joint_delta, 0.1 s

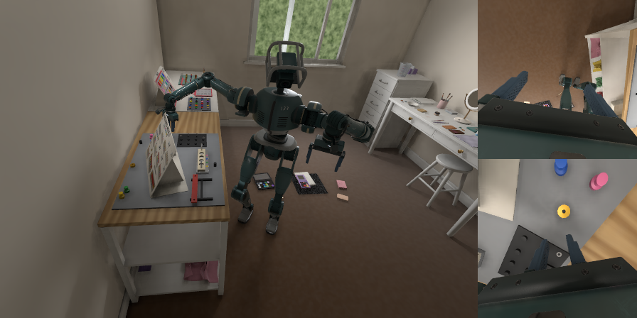R joints 64 115 -82 92 -78 69 -9, 227 -655 92, 9 -2 -100, -26 -97 -1, 34. L joints 109 52 -81 83 100 -115 34, 478 328 318, 0 0 -100, 0 -100 0, 110. Torso joints 330. Base. Camera 1379 285 906, -76 -28 -59, -40 92 7

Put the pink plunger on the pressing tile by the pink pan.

R501441508364520505420500 L500499500499500500500500 B500500500
